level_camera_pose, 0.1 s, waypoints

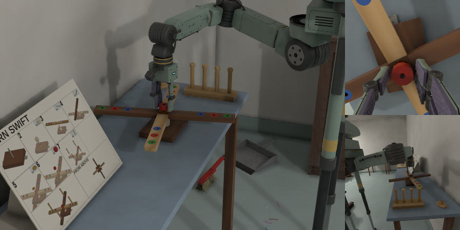R -34 800 1718, 0 100 0, -81 0 59, 42. Base. Camera 898, 0 44 90, 100 1 0
R491700680500600500419500559042 B500500500

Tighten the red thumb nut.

R491700680500600500400500495042
